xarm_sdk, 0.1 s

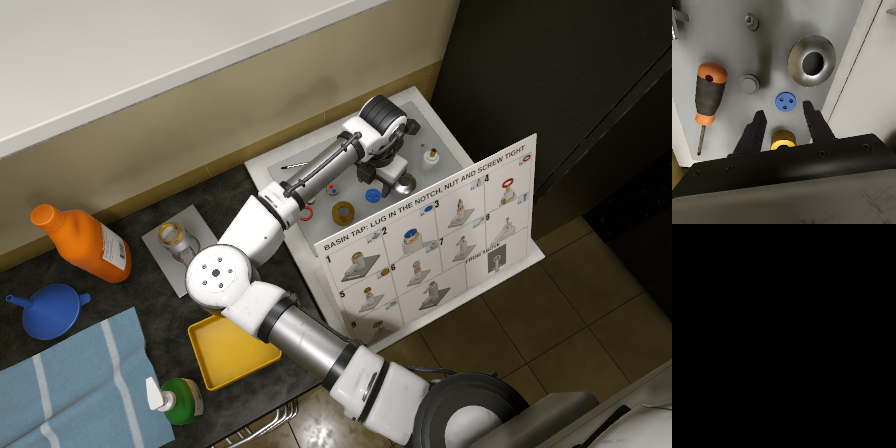R 683 -165 59, -1 -1 -100, -92 -39 1, 52. Base. Camera 339 104 871, 34 -17 -92, -48 -88 -1
arm.set_servo_cartesian([682.7, -165.1, 59.1, 179.3, -0.2, -66.9])
arm.set_gripper_position(399)
base.move(0.0, 0.0, 0.0)

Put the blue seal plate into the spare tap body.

arm.set_servo_cartesian([682.9, -165.3, 52.1, 179.3, -0.3, -69.2])
base.move(-0.2, 0.1, 0.0)
